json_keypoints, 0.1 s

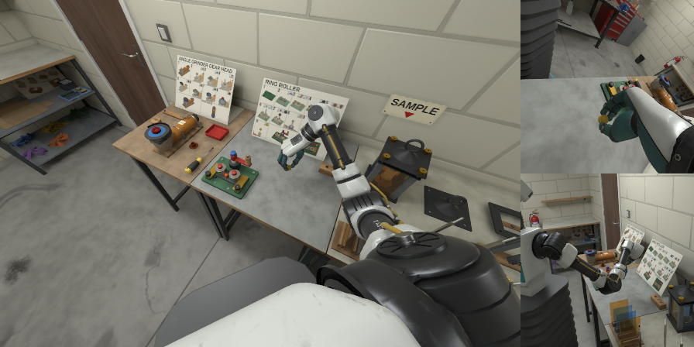R 453 -317 146, -1 0 -100, 14 99 0, 10, tips 15 36 124, 24 63 125, 5 59 125, -10 42 56, -22 42 51. Base. Head -22 52. Camera 61 -34 701, 57 -23 -79, -38 -93 0
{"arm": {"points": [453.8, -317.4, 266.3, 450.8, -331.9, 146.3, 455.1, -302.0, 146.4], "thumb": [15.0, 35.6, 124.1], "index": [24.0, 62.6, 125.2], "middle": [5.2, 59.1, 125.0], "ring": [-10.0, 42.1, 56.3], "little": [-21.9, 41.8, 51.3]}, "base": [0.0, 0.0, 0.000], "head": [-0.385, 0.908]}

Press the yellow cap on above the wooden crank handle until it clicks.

{"arm": {"points": [501.5, -276.7, 276.5, 499.8, -286.3, 156.5, 503.5, -266.6, 156.5], "thumb": [17.0, 57.7, 115.7], "index": [21.8, 50.5, 121.2], "middle": [5.3, 49.2, 120.1], "ring": [-10.2, 42.8, 55.6], "little": [-21.4, 41.5, 51.4]}, "base": [-0.1, -0.3, 0.000]}
